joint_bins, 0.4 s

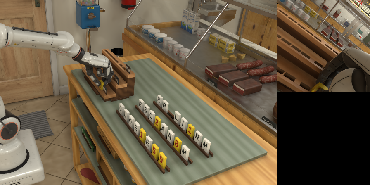R joints -26 -17 128 -50 38 45, 535 162 88, 18 -2 -98, 98 -2 18, 7, tips 21 52 176, 34 80 178, 8 81 177, -14 60 79, -31 59 72. Torso joints 345. Base. Camera 86 -1033 784, 42 75 -51, 89 -45 6

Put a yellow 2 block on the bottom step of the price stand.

128 128 129 127 127 130 16 126 112 133 130 137 131 128 134 131 128 128 128 128 128 128 128 128 128 128
